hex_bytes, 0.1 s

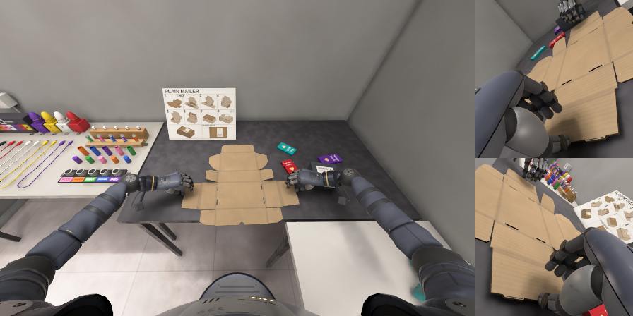R 253 633 385, -40 91 12, -87 -42 26, 29, tips 13 22 125, 21 65 126, 4 65 125, -12 66 122, -28 68 109. L -228 634 370, 39 91 14, -86 42 -30, 29, tips 14 -21 126, 21 -65 125, 4 -65 125, -12 -66 122, -28 -68 109. Base. Head 0 48. Camera 671, 0 74 67, 100 0 0

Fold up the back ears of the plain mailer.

8088387E189D805803D9A8018147FB8008008008008008008008008008008008008077C67E475D80B7FBD828047F37FC800800800800800800800800800800800800800800800800800
